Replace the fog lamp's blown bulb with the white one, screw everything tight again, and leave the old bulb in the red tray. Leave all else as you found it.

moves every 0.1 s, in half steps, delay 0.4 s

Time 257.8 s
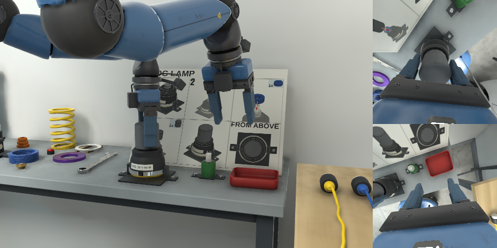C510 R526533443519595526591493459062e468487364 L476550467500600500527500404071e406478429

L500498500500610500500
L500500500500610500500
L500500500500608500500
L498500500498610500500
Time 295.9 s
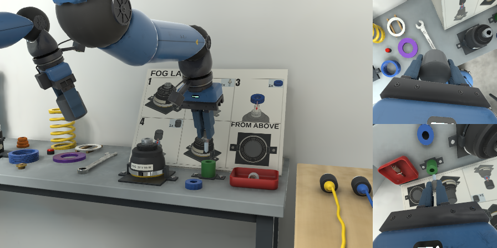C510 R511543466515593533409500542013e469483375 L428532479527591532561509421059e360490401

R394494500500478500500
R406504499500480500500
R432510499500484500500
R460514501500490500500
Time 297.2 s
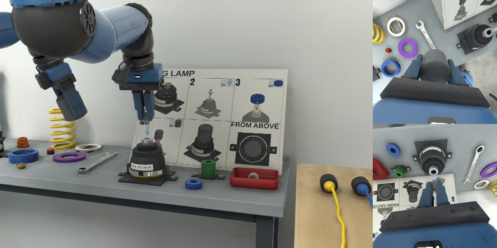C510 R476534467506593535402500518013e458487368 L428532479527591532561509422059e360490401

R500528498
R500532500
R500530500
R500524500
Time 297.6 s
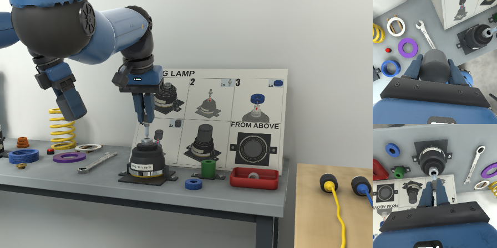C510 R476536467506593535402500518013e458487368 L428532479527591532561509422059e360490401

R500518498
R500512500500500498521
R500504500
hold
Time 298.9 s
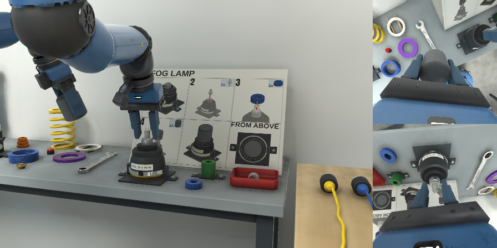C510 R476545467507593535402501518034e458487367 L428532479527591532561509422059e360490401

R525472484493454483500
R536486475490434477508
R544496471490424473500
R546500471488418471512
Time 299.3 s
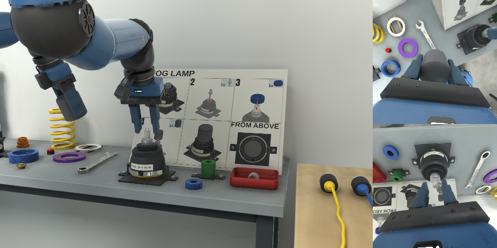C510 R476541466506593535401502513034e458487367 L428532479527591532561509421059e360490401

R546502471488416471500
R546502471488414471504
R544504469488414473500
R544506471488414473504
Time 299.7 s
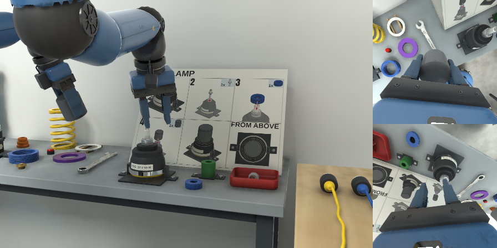C510 R484537461506594532407517468042e459487365 L428532479527591532561509421059e360490401

R538516475488414475500
R530526480486412475503
R523538486486408475500
R517546489486406477504
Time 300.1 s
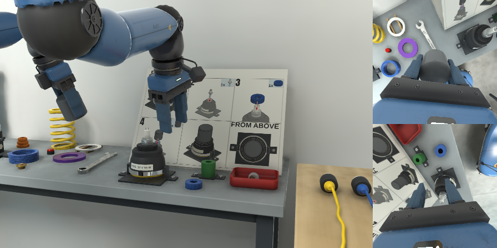C510 R495538454507596527458528414054e462488364 L428532479527591532561509421059e360490401

R515548489488410477500
R513548491489416479500
R509544493491436485500
R504534496493458491500
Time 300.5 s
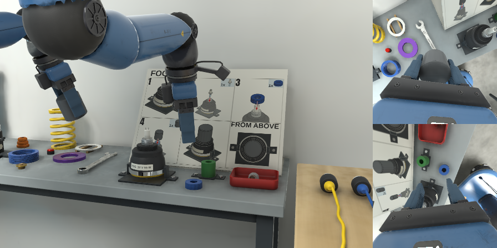C510 R501543450508597523518521404057e463488364 L428532479527591532561509422059e360490401

R502524498496478496500
R500514498
hold
hold
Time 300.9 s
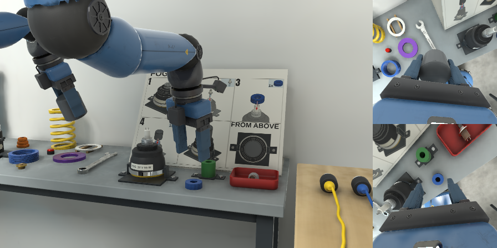C510 R504554448509598520572507431061e464487365 L428532479527591532561509422059e360490401

hold
hold
R500510502494500504500
R500522502485500507500
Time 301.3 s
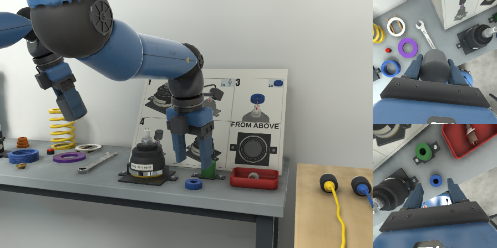C510 R504558448509598519579505438061e464487366 L428532479527591532561509422059e360490401

R500534502479500511500
R500542500475500510497
R500542498481500509500
R498536498490500505500
R498526498
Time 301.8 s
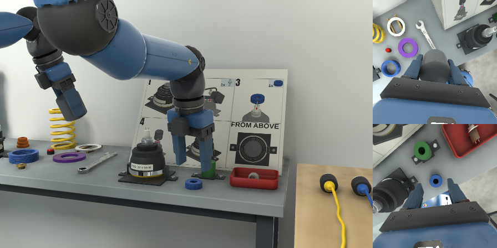C510 R504560448507599514579503438061e466486370 L428532479527591532561509422059e360490401

R500516500
R500508500
R500502500
hold
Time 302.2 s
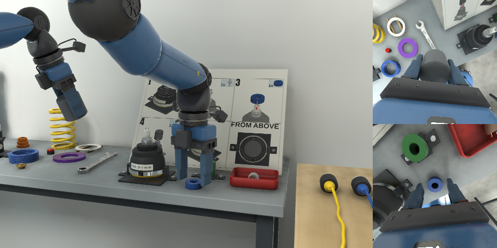C510 R504569448500600500578500438058e471480381 L428532480527591532561509422059e360490401

R500500500500500500460
R500500500500500500460
R500498500500500500460
hold
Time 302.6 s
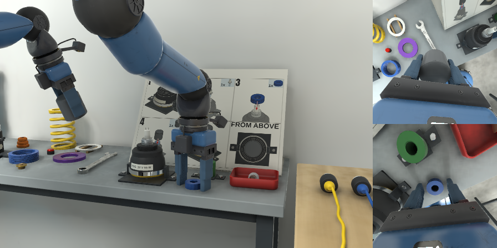C510 R504572448500600500578500438058e472480382 L428532479527591532561509422059e360490401

R500500500
R500500500500500500460
R500500500500500500490
R500500500500500500490
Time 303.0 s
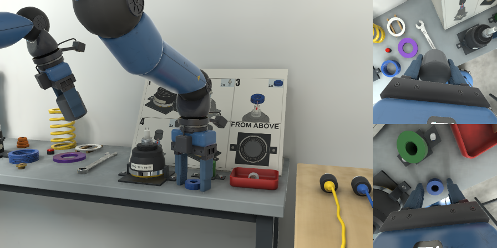C510 R504571448500600500578500438051e472480383 L428532479527591532561509422059e360490401

R500492500500500500490
R500480500
R500458500
R498434500
R494414504
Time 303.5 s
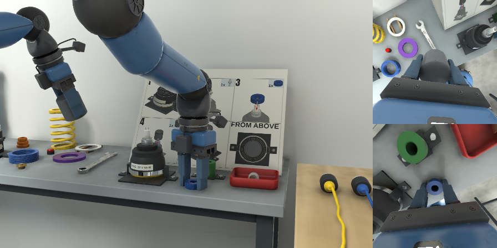C510 R504572448500600500578500438038e472480383 L428532479527591532561509422059e360490401

R488404505500498500500
R479404513500494500500
R468412520498490500500
R454430533498486502500
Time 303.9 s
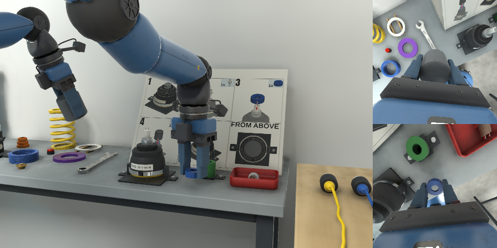C510 R504562448500600500578500438038e470482379 L428532479527591532561509421059e360490401

R437454544500482502500
R424476551500478500500
R418490554500478500500
R426500547500480500500
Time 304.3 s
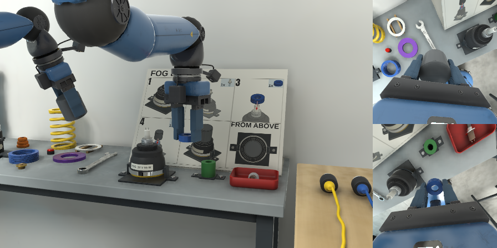C510 R499542451501600500581500441038e468483377 L428532479527591532561509422059e360490401

R447506536500486500500
R468510520500492502500
R487510507
R498508502502500500500
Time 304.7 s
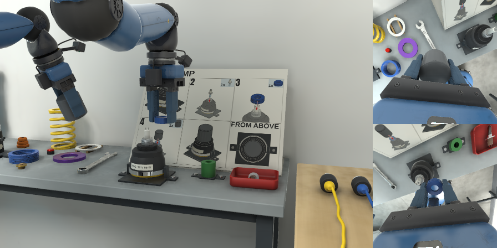C510 R481536463500600500590499456038e463480386 L428532479527591532561509422059e360490401

hold
R500500498
hold
hold
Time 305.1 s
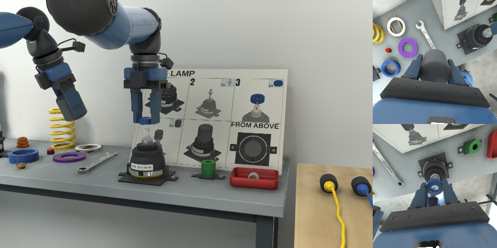C510 R475537467500600499592500461038e461478388 L428532479527591532561509421059e360490401

R500508500
R500518498
R502526500
R500532498500498500500
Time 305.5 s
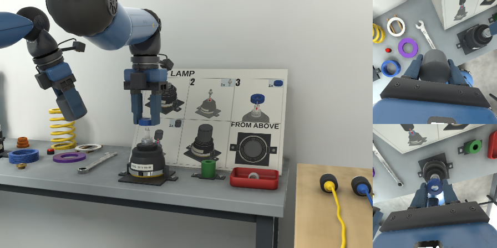C510 R476538467500600500592500461038e461479388 L428532479527591532561509422059e360490401

R500530500
R500524500
R500518500
R500512500500508500500
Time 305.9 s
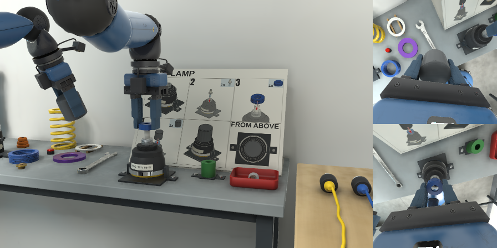C510 R476542467500600500592500461038e461478388 L428532479527591532561509422059e360490401

R500506500500544500500
R500504500500582500500
R500504500500600500500
R500504500500604500500
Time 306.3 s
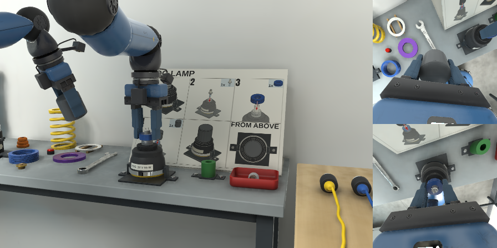C510 R476548467500600500592500461038e462478389 L428532479527591532561509422059e360490401

R500504500500604500500
R500504500500602500500
R500504500500602500500
R500504500500604500500
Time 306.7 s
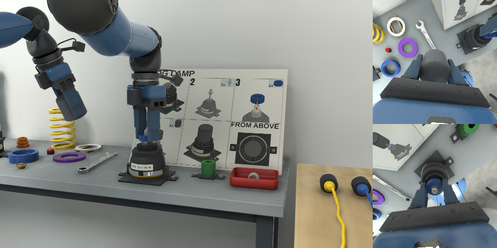C510 R476548467500600500562500421038e462478389 L428532479527591532561509422059e360490401

R500504500500604500500
R500504500500604500500
R500504500500604500500
R500504500500604500500
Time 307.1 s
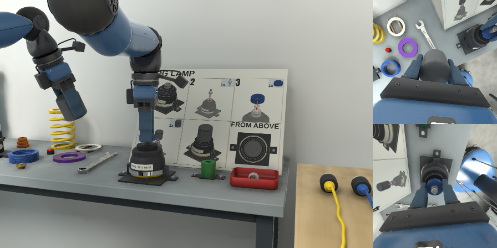C510 R476548467500600500489500401038e462478389 L428532479527591532561509422059e360490401

R500502500500604500500
R500502500500604498500
R500502500500604500500
R500502500500604500500
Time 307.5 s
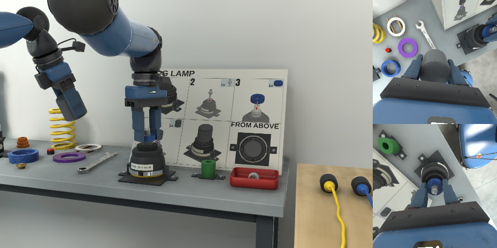C510 R476548466500600500422500437038e462478389 L428532479527591532561509422059e360490401

R500502500500602498500
R500502500500602500500
R500502500500604500500
R500502500500604500500
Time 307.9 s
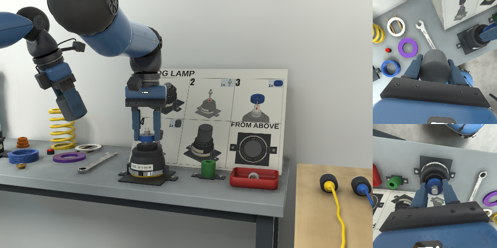C510 R476548466499600500402499520038e462478389 L428532479527591532561509422059e360490401

R500502500498604500500
R500502500498604500500
R500502500500604500500
R500500500500604500500
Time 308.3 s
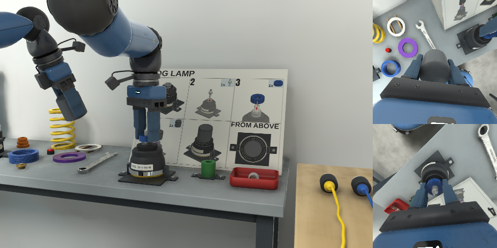C510 R475548467500600500444500583038e462478388 L428532479527591532561509422059e360490401

R500500500498604500500
R500500500500602500500
R500500500500602500500
R500500500500602500500
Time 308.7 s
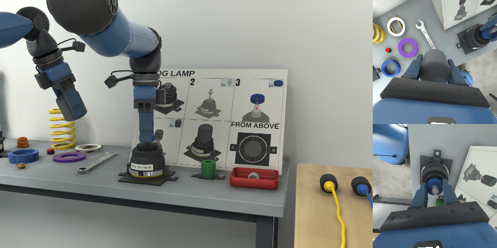C510 R475548467500600500509500600038e462478388 L428532479527591532561509422059e360490401

R500500500500602500500
R500500500500596500513
R500500500500560500500
hold
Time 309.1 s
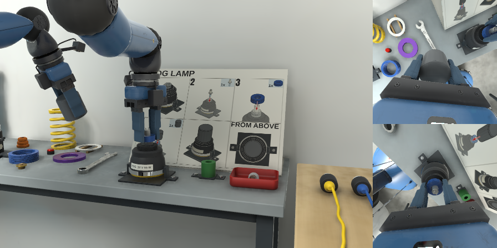C510 R476548467500600500577500564038e461478389 L428532479527591532561509422059e360490401

hold
hold
hold
R500500500500492500500
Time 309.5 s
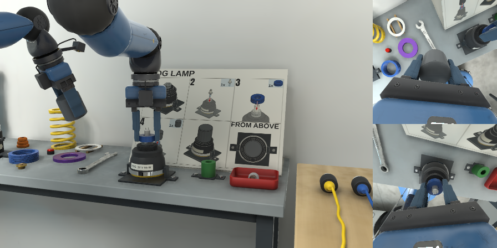C510 R476548467500600500600500506038e461478389 L428532479527591532561509422059e360490401

R500500500500454500500
R500500498500412500500
R500498498500394500500
R500500500500392500500
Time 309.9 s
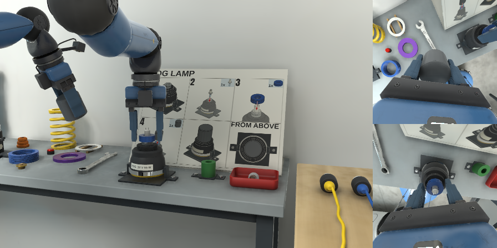C510 R476548467500600500600500505051e461478389 L428532479527591532561509422059e360490401

R500500500500392500500
R500500500500390500500
R500500500500390500500
R500500500500390500500
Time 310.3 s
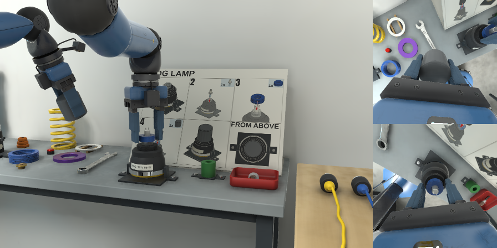C510 R476548467500600500583500556051e461478388 L428532479527591532561509422059e360490401

R500498500500390500500
R500500500500390500500
R500500498498392500500
R500500498498392500500
